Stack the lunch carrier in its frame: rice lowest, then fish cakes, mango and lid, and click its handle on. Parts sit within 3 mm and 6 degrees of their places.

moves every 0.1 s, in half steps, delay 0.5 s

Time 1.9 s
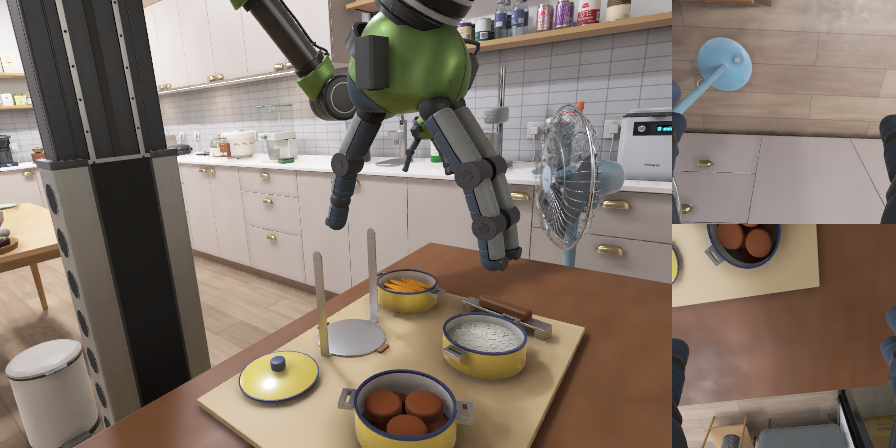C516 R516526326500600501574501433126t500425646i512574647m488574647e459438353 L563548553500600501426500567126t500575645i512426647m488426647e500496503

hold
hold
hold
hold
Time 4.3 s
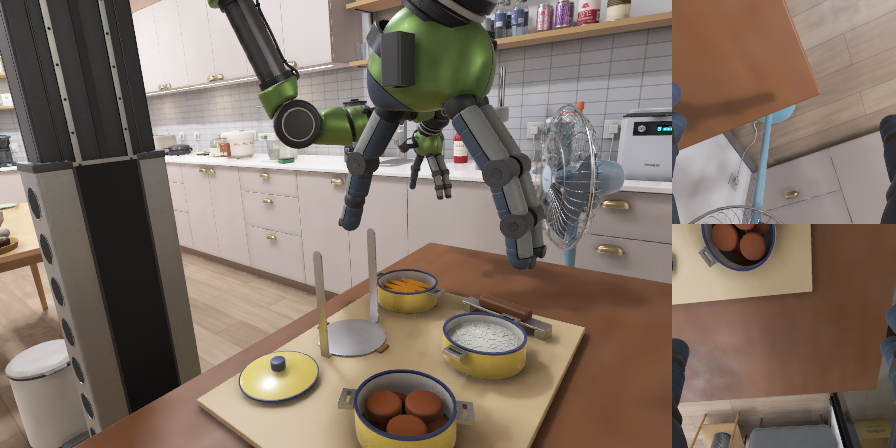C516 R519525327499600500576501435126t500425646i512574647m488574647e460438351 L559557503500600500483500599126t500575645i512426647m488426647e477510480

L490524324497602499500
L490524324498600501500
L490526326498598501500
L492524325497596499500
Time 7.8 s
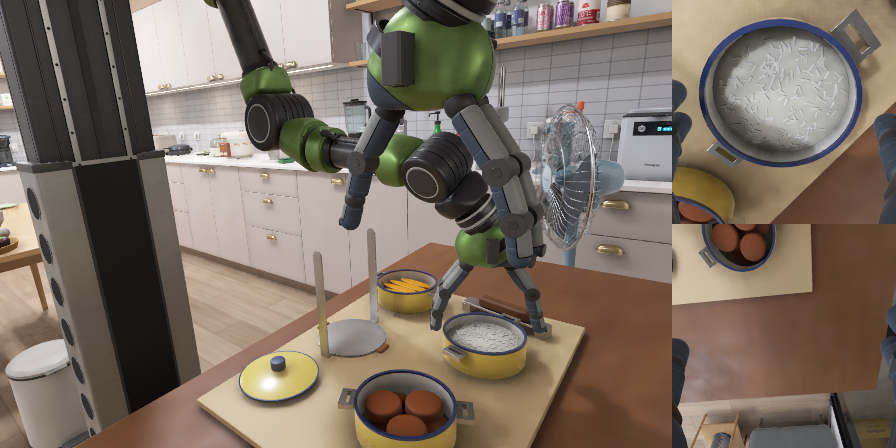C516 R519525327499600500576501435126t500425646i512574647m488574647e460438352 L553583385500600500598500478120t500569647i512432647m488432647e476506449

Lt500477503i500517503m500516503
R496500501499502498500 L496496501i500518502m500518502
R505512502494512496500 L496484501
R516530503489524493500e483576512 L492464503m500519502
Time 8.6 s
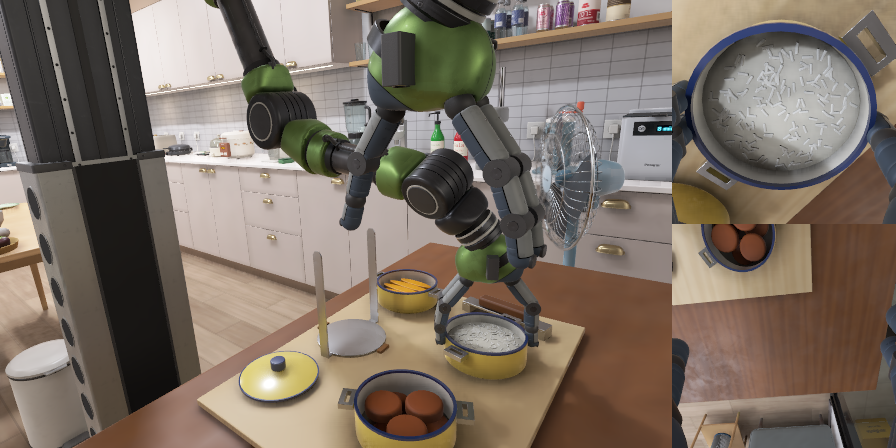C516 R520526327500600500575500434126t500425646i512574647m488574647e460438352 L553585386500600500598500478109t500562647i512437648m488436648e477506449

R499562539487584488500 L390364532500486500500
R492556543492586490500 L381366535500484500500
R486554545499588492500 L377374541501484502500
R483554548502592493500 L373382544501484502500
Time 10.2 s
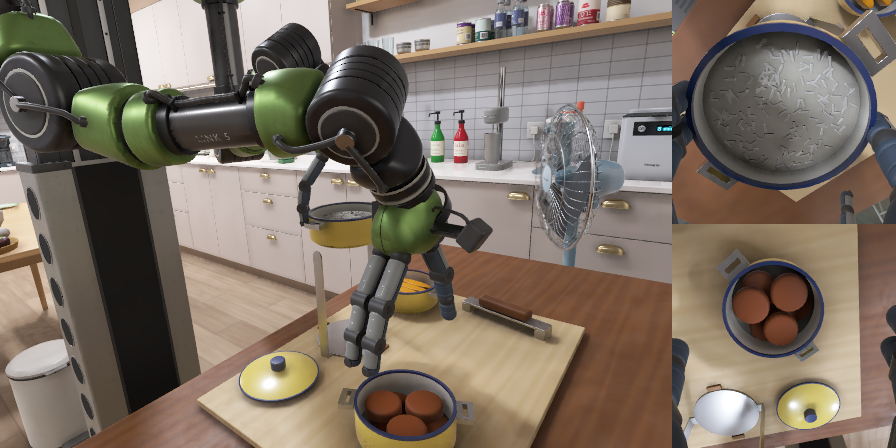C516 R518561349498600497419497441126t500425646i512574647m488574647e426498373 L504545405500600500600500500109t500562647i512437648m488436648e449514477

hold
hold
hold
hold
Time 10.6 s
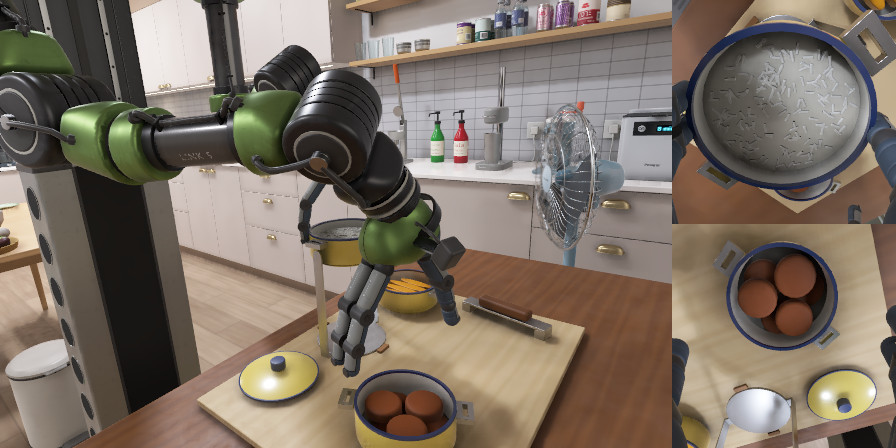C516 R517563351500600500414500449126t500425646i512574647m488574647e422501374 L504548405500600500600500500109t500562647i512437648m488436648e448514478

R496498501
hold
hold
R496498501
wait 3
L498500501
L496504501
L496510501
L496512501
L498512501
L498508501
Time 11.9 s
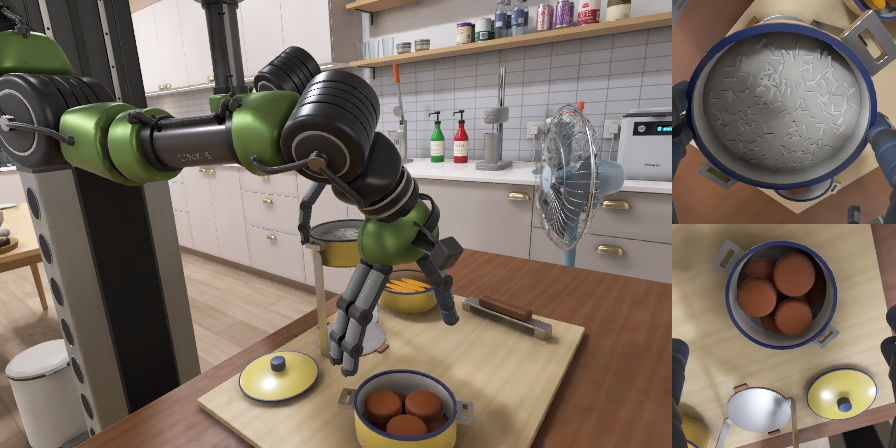C516 R517563351500600500414500449126t500425646i512574647m488574647e422501375 L504549405500600500600500500109t500562647i512437648m488436648e448514479

hold
hold
hold
L498524501
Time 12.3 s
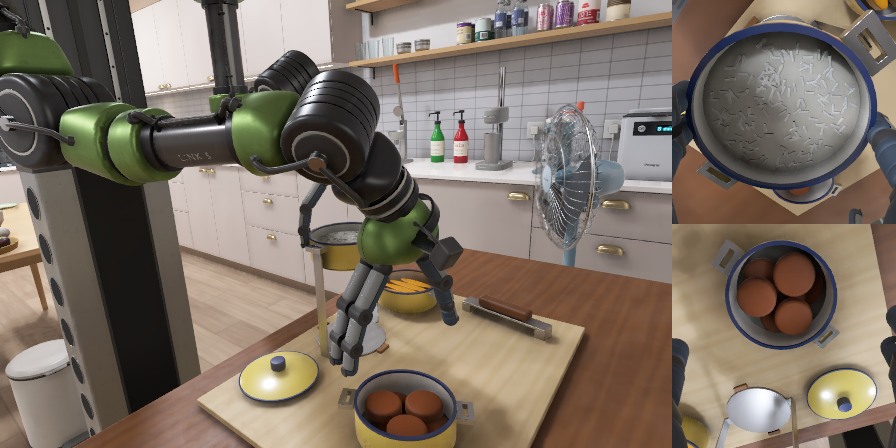C516 R517563351500600500414500449126t500425646i512574647m488574647e422501375 L504550405500600500600500500109t500562647i512437648m488436648e448514479

L498556501
L498590501
L498610501
L496618501
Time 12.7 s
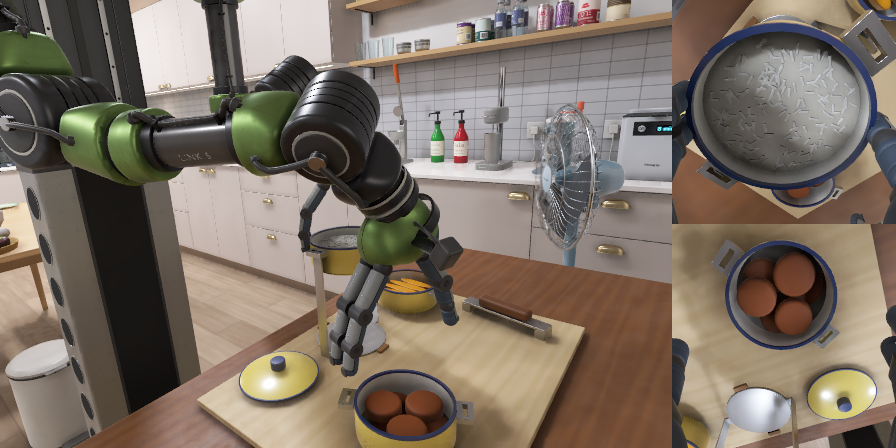C516 R517563351500600500414500449126t500425646i512574647m488574647e422501375 L504552405500600500600500500109t500562647i512437648m488436648e448514479

R498502501 L497616503
R501526502 L497598503
R501554502 L496576501
R503578503 L498550501
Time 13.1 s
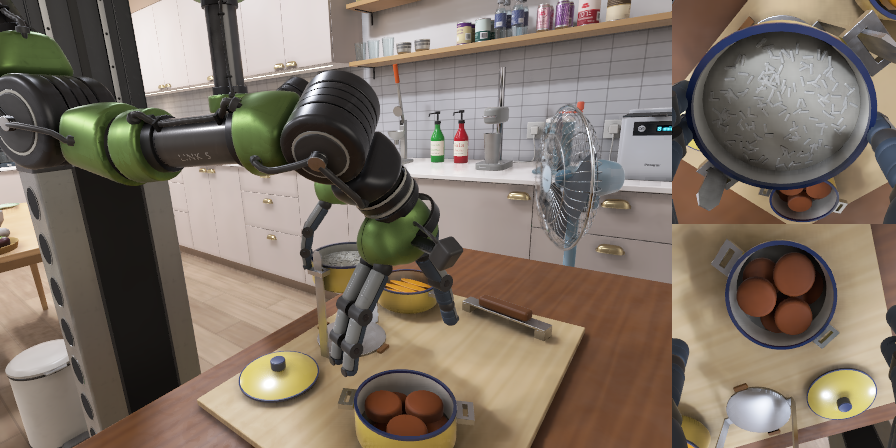C516 R517563351500600500414500449126t500425646i512574647m488574647e422501375 L505563404500600501600500500109t500562647i512437648m488436648e447514480

R503584503 L498530501
R503562501499500498500 L498514501
hold
R498512501
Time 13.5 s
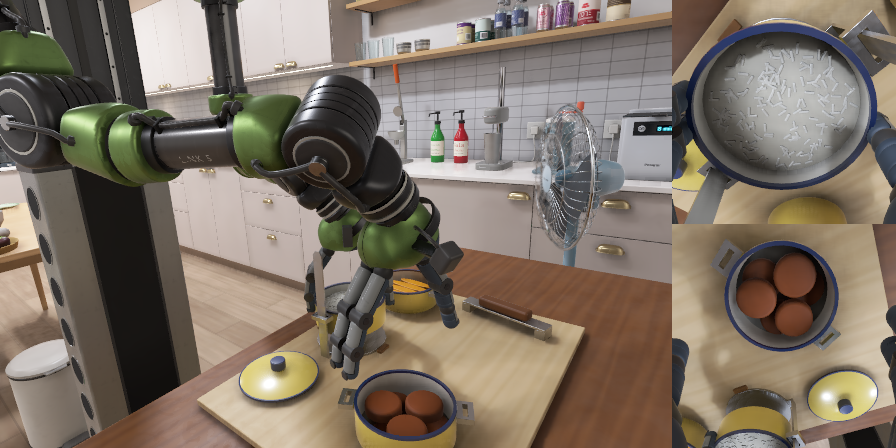C516 R517568351500600500414500449126t500425646i512574647m488574647e423501374 L504582405500600501600500500109t500562647i512437648m488436648e447514480

hold
hold
hold
R499520503t500503500i500497500m500497500 L498500501t500485502i500513502m500514502
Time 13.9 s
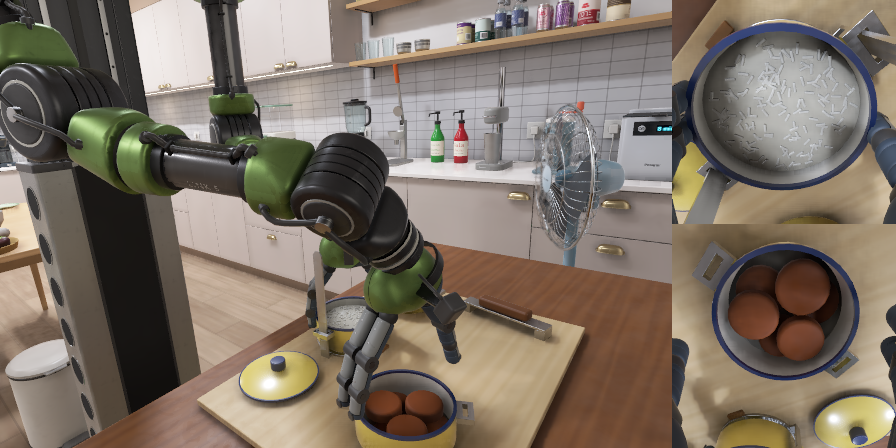C516 R518577351500600500414500449126t500425646i512574647m488574647e425499373 L504584405500600500600500500109t500562647i512437648m488436647e447514480

R499542503t500505502i500496501m500496501 Lt500495501i500504501m500505501
R497548503t500503500i500497500m500497500 L498498501t500501500i500499500m500499500
R496540501t500509500i500491500m500491500 L498494501t500502500i500498500m500498500
R496524501t500509499i500490499m500490499 L498476501t500503500i500497500m500497500
Rt500510499i500490499m500490499 L498450501t500503501i500496501m500496501
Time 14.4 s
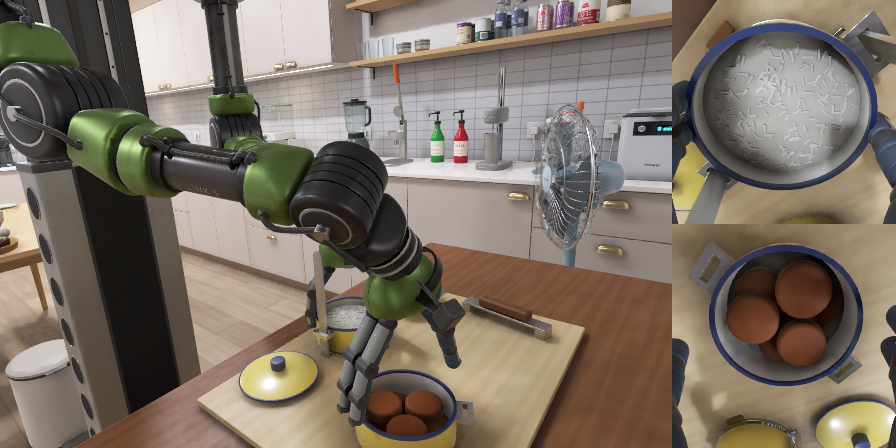C516 R518578351500600500414500449126t500426646i512573647m488573647e426498373 L504584405500600500600500500109t500563647i512437648m488436647e447514480

Rt500501501i500499501m500499501 L498412501t500507500i500494500m500494500
Rt500511504i500493503m500493503 L498378501t500507499i500494499m500495499
Rt500521504i500486504m500486504 L498356501t500506499m500496499
R496496501t500523503i500483503m500483503 L499350504500498500500t500503499
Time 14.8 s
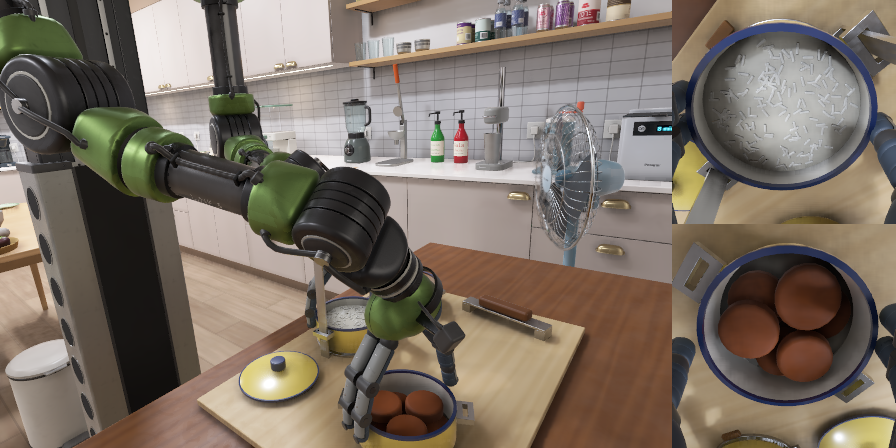C516 R518585352500600500414500449116t500433646i512566647m488566647e428496372 L504584405500600500600500500114t500565647i512435647m488434647e447514480

R496484499t500522502i500481502m500481502 L507370525500484500500
R497466503502498499500i500480502 L515398550500468500500
R499438515501490497500 L526434580500448500500i500499500
R497416535499478498500 L536464604500432500500
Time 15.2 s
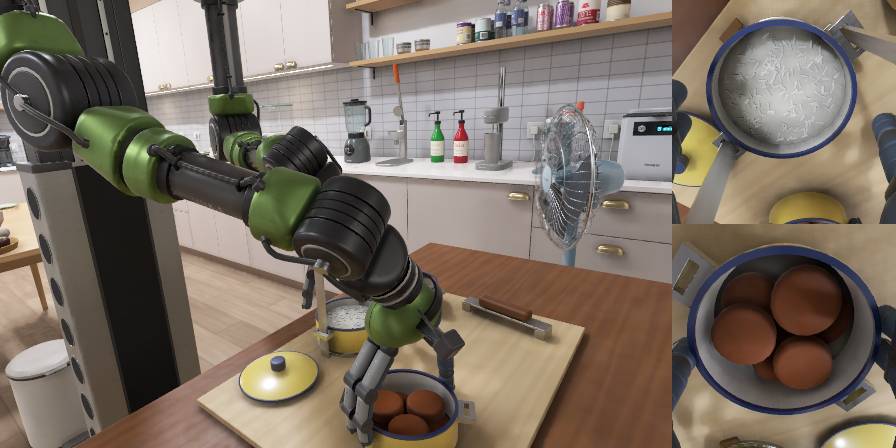C516 R518585352500600500414500449110t500437647i512564647m488564647e429496372 L504567404500600500600500500126t500573646i512428647m488428647e447514481

R493396558500464500500 L546494626500418500500
R490382575500452500500 L552514637500408500500
R487376591500440500500 L556534644502402499500
R483374603500434500500 L558548643502400499500
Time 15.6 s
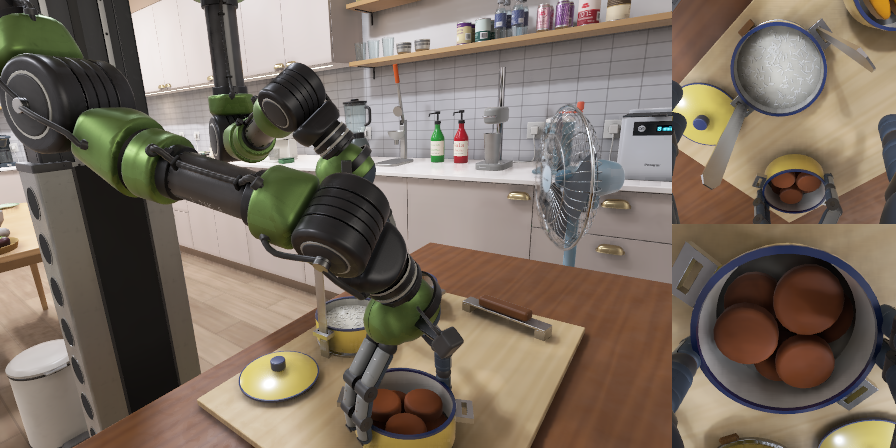C516 R518583352500600500414500448109t500438647i512564647m488563647e426498373 L506550409500600500600500510126t500575646i512427647m488426646e446514481

R478376613501428502500 L557556635502402499500
R472380622501424502500 L556558625502408499500
R467392626501424502500 L548554606502420499500
R461406626501426502500 L539548588504436499500
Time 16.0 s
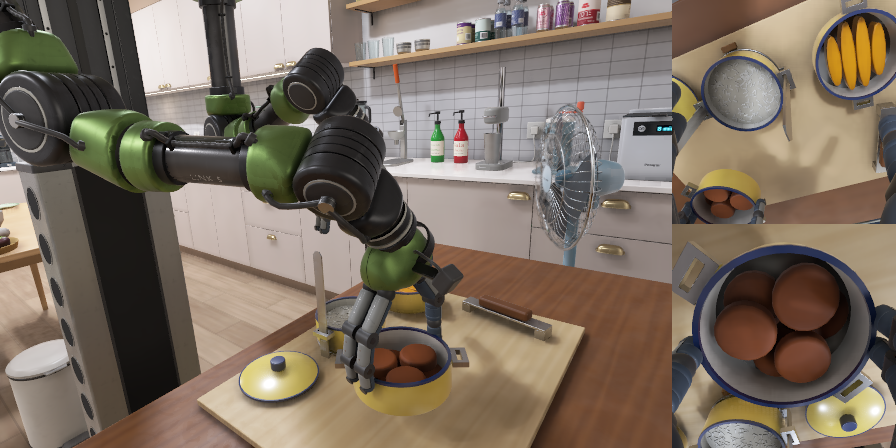C516 R517567360501600500426501433108t500438647i512563647m488563647e422501377 L514549428500600499586501551126t500575646i512426647m488426646e443514483

R455428621501430502500 L524532557504458499500
R452448612501438502500
R453476597503448501500 L502506512
R458502580503458501500 L499500503
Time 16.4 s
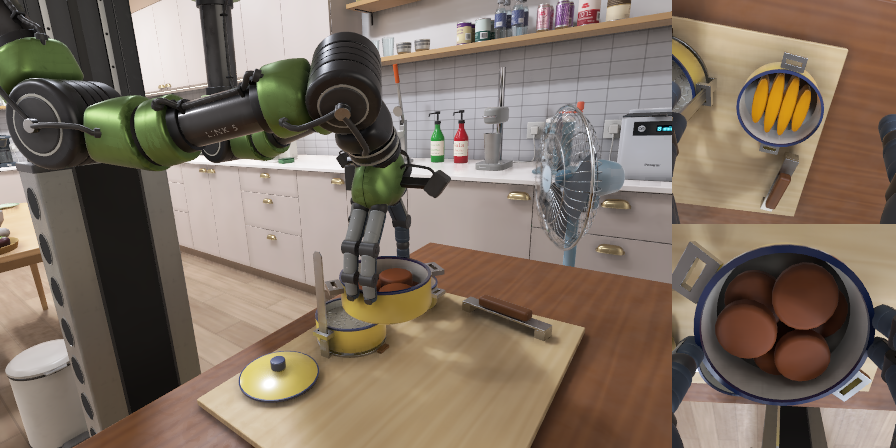C516 R514546381501600500462500408108t500438647i512563647m488563647e423502383 L524559450500600499544501590126t500575646i512426647m488426647e443514480

R470532553503472501500
R482554527 L497498499500500500500
R491560510500494500500
R496554501
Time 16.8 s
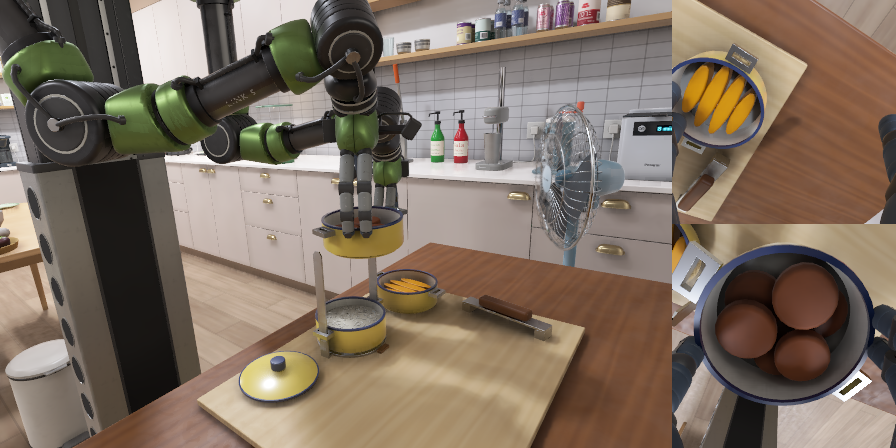C516 R508537397500600499493499400108t500438647i512563647m488563647e423502389 L528563458500600500527500596126t500575646i512426647m488426647e445514478

R496536499
hold
hold
hold
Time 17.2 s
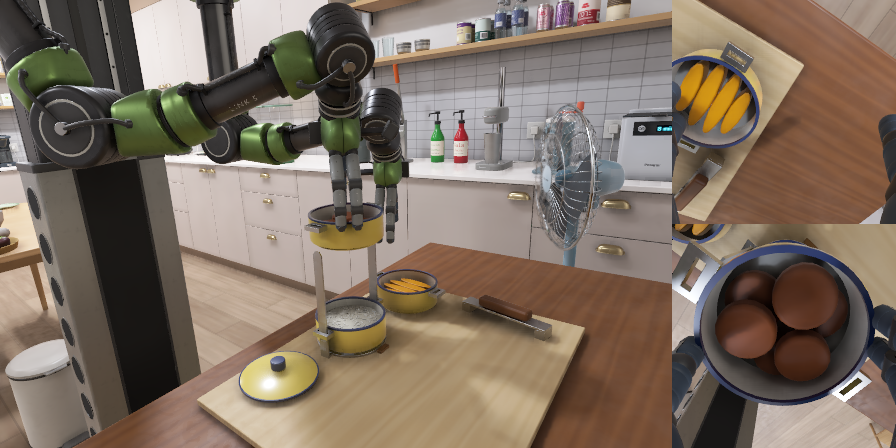C516 R504544405500600500508500400108t500438647i512563647m488563647e420504391 L528563458500600500527500596126t500575646i512426647m488426647e445514478

hold
hold
hold
R498496501
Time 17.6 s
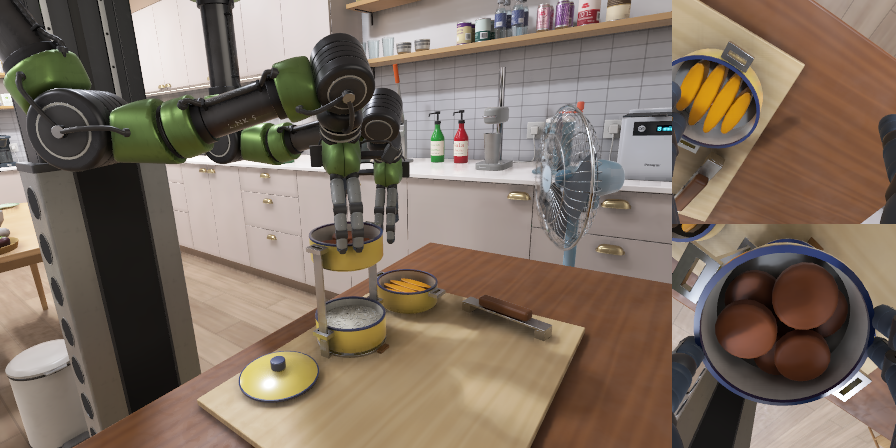C516 R504549405500600500508500400108t500438647i512563647m488563647e420504391 L528563458500600500527500596126t500575646i512426647m488426647e445514478

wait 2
R497494499
R497490499497500499500 L496500499
R497488497496500499500
R497490499
R497496499 L497498499
R497502499
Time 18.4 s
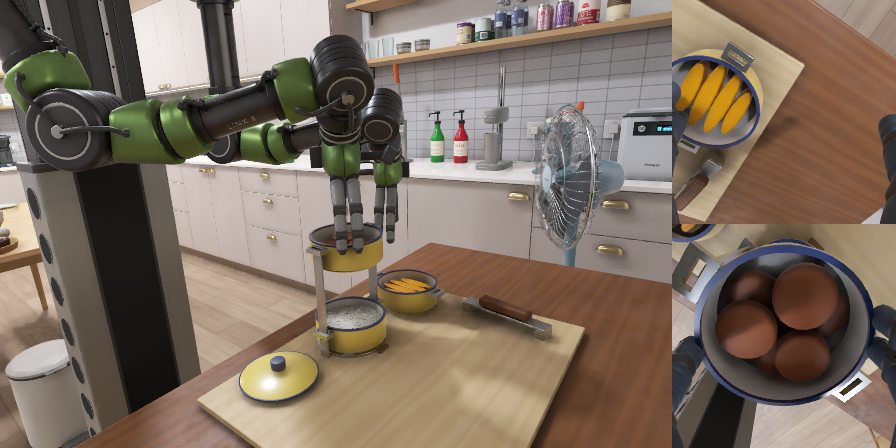C516 R504548405500600500508500400108t500438647i512563647m488563647e420504391 L528563458500600500527500596126t500575646i512426647m488426647e445514478

R497508499
R496510499
R496508499
hold
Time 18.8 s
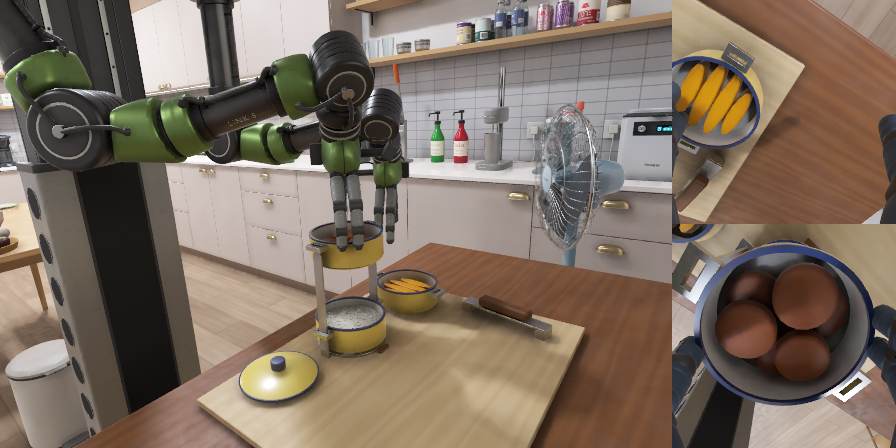C516 R504547405500600498508498400108t500438647i512563647m488563647e420504391 L528563458500600500527500596126t500575646i512426647m488426647e445514478

hold
hold
R498526501
R498556501
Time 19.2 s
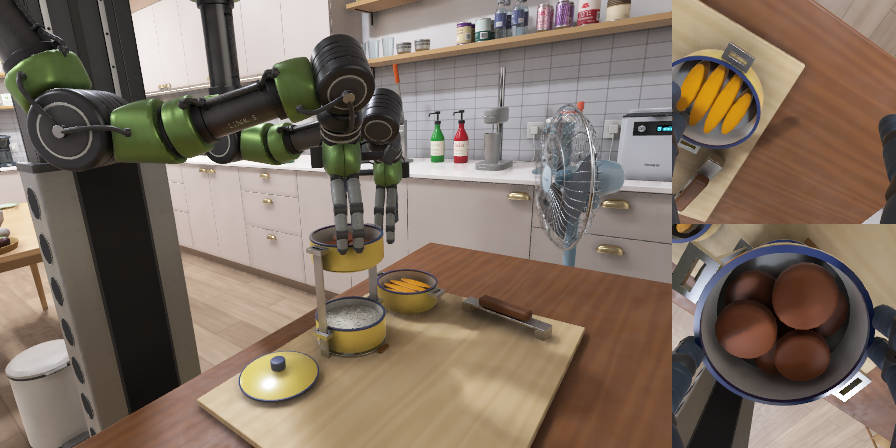C516 R504549405500600498508498400108t500438647i512563647m488563647e420504391 L528563457500600500527500596126t500575646i512426647m488426647e445514478

R496586499
R496598499
R496592499
R497576499
R497554499
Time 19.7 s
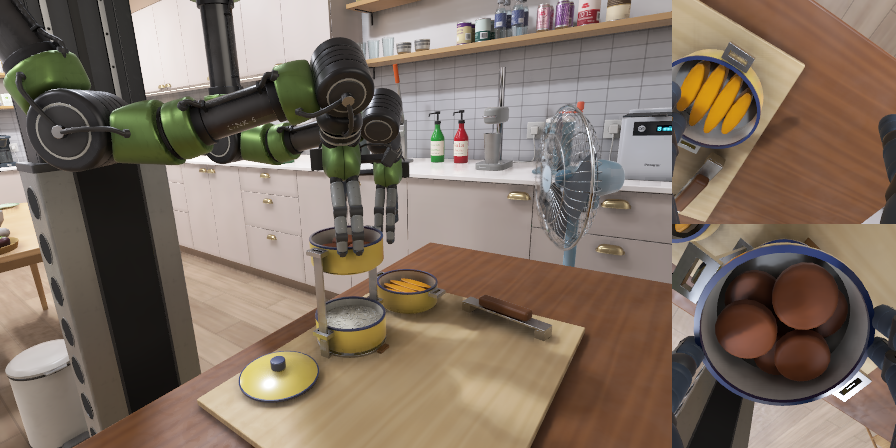C516 R504553405500600498508498400108t500438647i512563647m488563647e419504391 L528563457500600500527500596126t500575646i512426647m488426647e445514478

R497534499
hold
R496506501
hold
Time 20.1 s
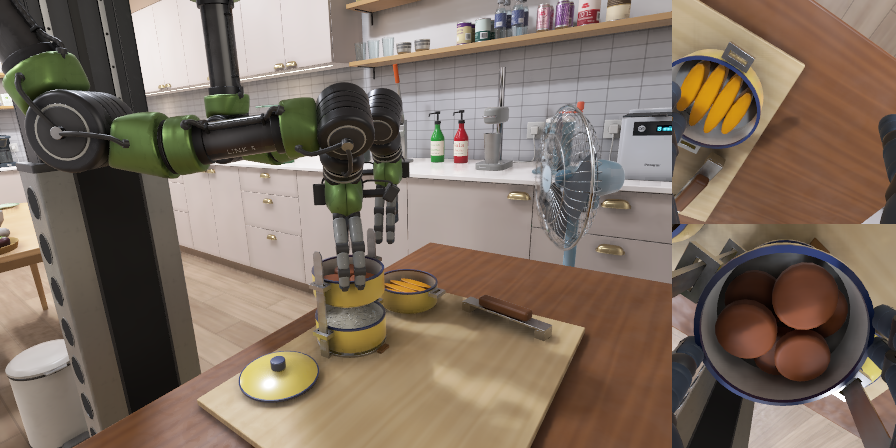C516 R504566405500600498508498400108t500438647i512563647m488563647e419504391 L528563457500600500527500596126t500575646i512426647m488426647e445514478

hold
hold
hold
Rt500511502i500491502m500491502
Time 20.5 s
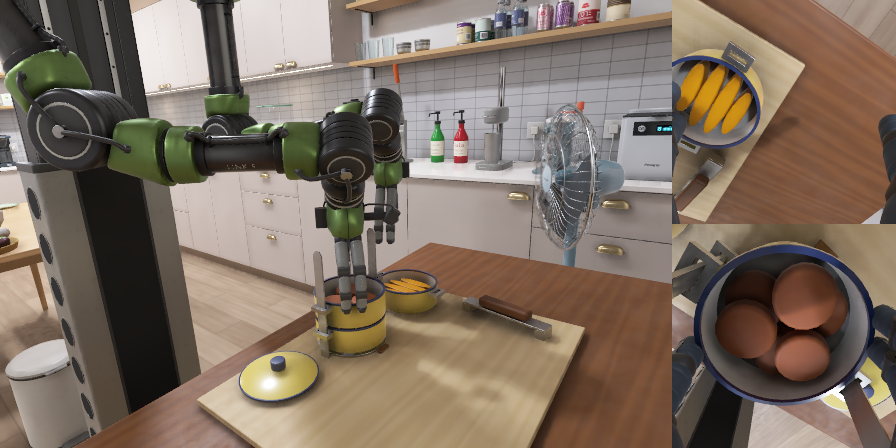C516 R504572405500600498508498400108t500438647i512563647m488563647e420504391 L528563457500600500527500596126t500575646i512426647m488426647e445514478

R497498499t500501500i500500501m500500501
Rt500499500i500502500m500502500
R497494499t500497500i500502500m500502500
R497476499t500496500i500503500m500503500
R497450499t500502500i500499500m500499500
R498410501t500512502i500491502m500491502
R495380498t500522502i500483503m500483503
R483378487500502500500t500502499i500497499m500497499
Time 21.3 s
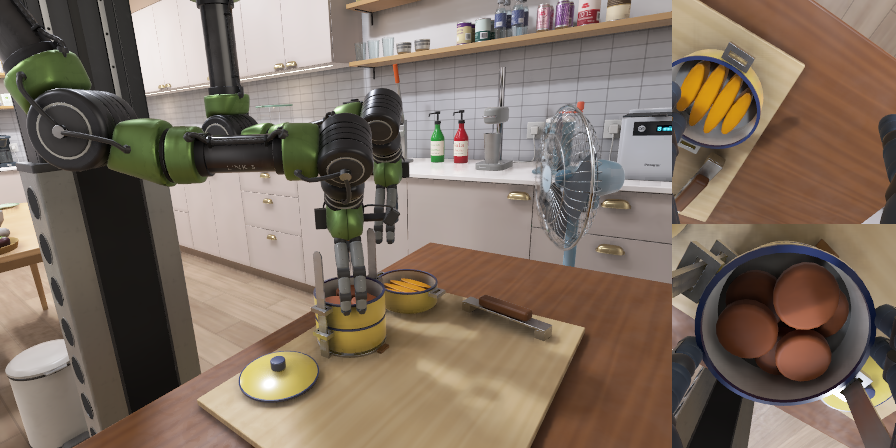C516 R504572405500600498508498400113t500435646i512566647m488565647e420504391 L528563457500600500527500596126t500575646i512426647m488426647e445514478

R466398474500506500500t500496498i500495498m500495498
R446432455502508499500t500496497
R431464441503510501500t500500499i500499499m500499499
R418494429503512501500t500503499i500499499m500499499
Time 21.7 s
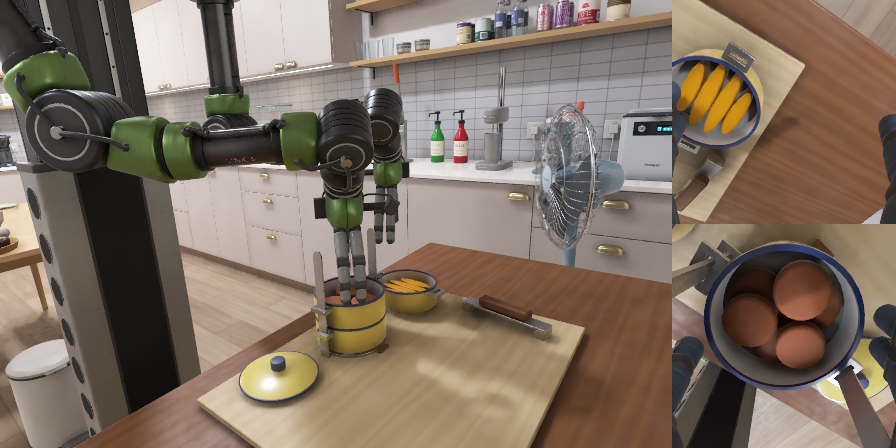C516 R504561405500600498508498400097t500445648i512559649m488559649e419504391 L528563457500600500527500596126t500575646i512426647m488426647e445514478

R411516421501514502500t500507500i500494500m500494500 L498500494
R406536418500514500500t500501500i500499500m500499500 L502516474
R406548418500514500500 L509534448
R409554421500512500500 L515552423
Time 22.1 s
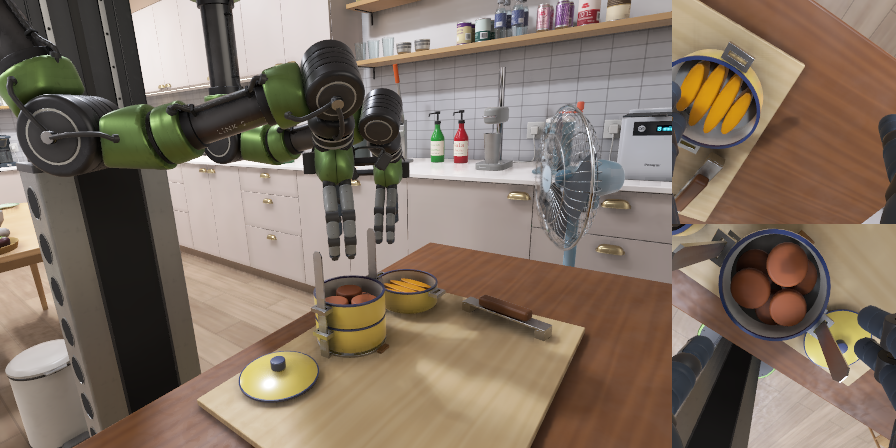C516 R499548401501600499505499400094t500443646i512555647m488554647e413507390 L528563458500600500527500596126t500575646i512426647m488426647e445514478

R415556426501512502500 L520562406
R427554436501510502500 L522564404
R440546449500510500500 L519558413
R459532468500506500500 L511538439
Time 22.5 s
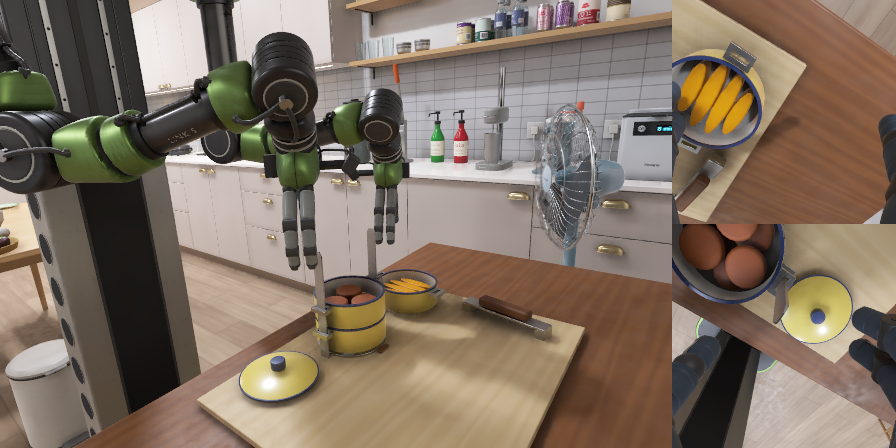C516 R486551388501600500498500400088t500447646i512552647m488552647e400511388 L528564456500600500527500596126t500575646i512426647m488426647e447514477

L503520467
hold
hold
hold
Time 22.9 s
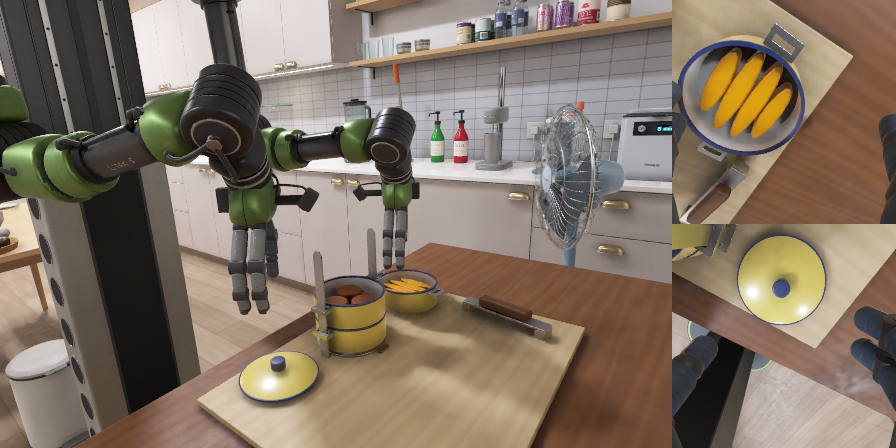C516 R473560377500600500492500400091t500446646i512553647m488553647e389513388 L531574441500600501527499596126t500575646i512426647m488426647e456514472

hold
hold
hold
R500498500
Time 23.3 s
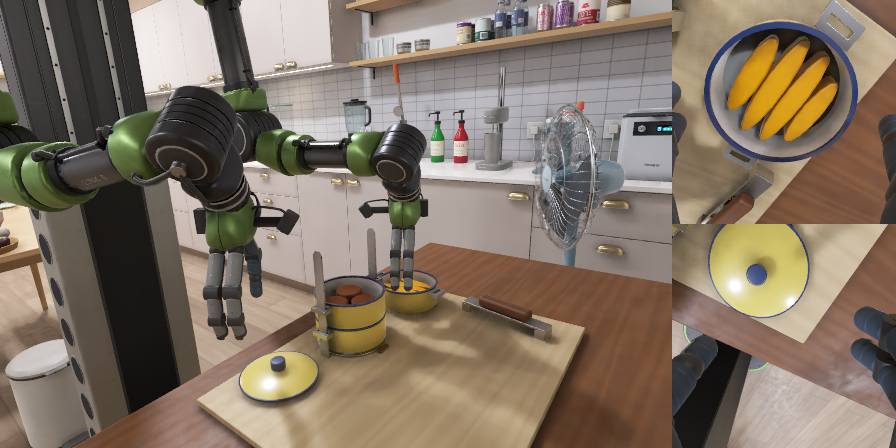C516 R469563374500600501490501401091t500446646i512553647m488553647e387514389 L532578435500600500527500596126t500575646i512426647m488426647e458514470

hold
hold
hold
Rt500507500i500493500m500493500 L499520503t500498501i500502501m500502501
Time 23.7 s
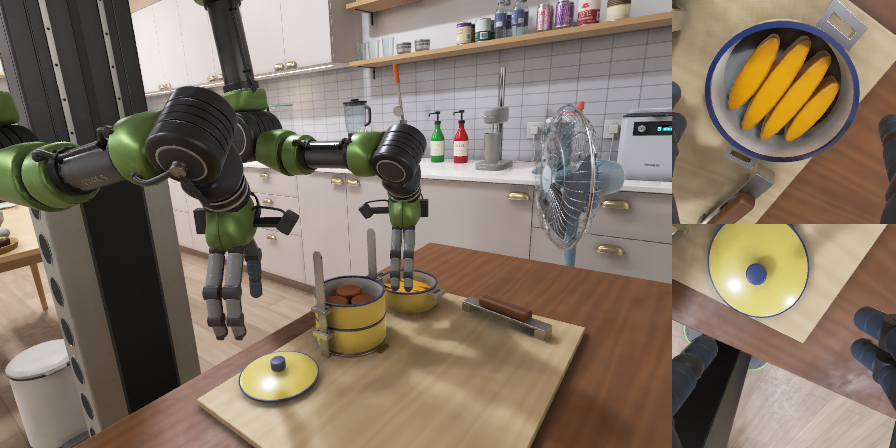C516 R469563374500600500490500401091t500446646i512553647m488553647e387514389 L532578435500600500527500596126t500575646i512426647m488426647e458514470

Rt500511500i500489500m500489500 L499540503t500492503i500507502m500507502
Rt500511500i500489500m500489500 L499546503t500493500i500507500m500508500
Rt500511500i500489500m500489500 L500538500t500491499i500510499m500510499
Rt500511500i500488500m500489500 L498524501t500493498i500508499m500509499
Rt500512500i500488500m500488500 L498512501t500492498i500502499m500497499
Rt500502499i500498499m500498499 Lt500495502i500503502m500504502
Rt500510498i500493499m500492499 Lt500486504i500510503m500512503
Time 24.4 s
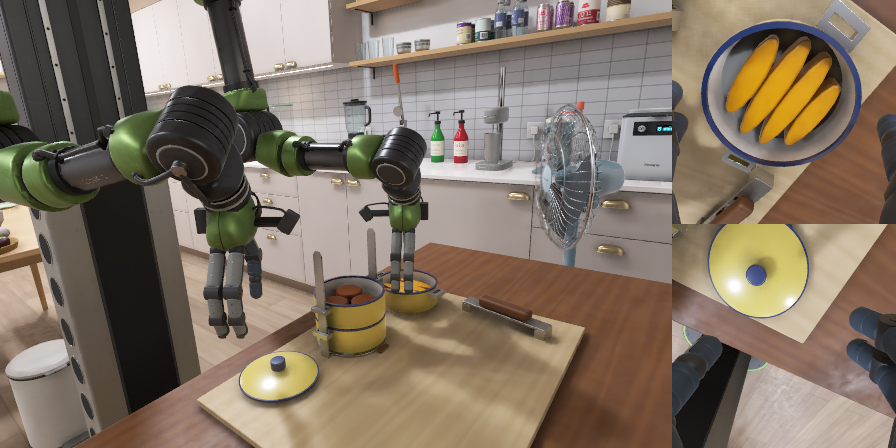C516 R469563374500600500490500401076t500453646i512546647m488546647e387514388 L532581436500600500527500596124t500570647i512430648m488430648e459513469

Rt500502500i500498500m500498500 Lt500480504i500519504m500519503
Rt500510498i500492499m500492499 L498498501t500480503
Rt500500501i500498500m500498500 L498486501t500478502i500520502m500519502
Rt500506499i500496499m500495499 L500464500500502500500
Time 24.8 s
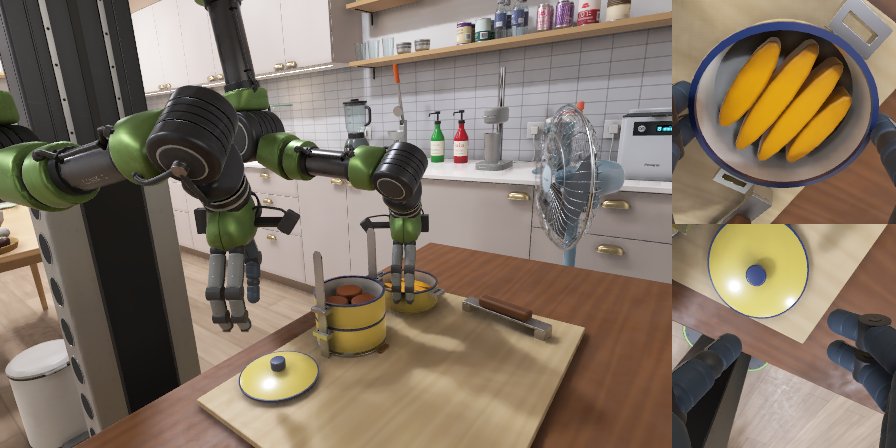C516 R469563374500600500490500401050t500466646i512533647m488533647e387514388 L532585436500600500527500596112t500563645i512434646m488434647e459513469

Rt500497501i500501500m500501500 L508430497500514500500
Ri500501501 L516398492500532500500
Rm500502501 L522368484500550500500
L522350478500566500500
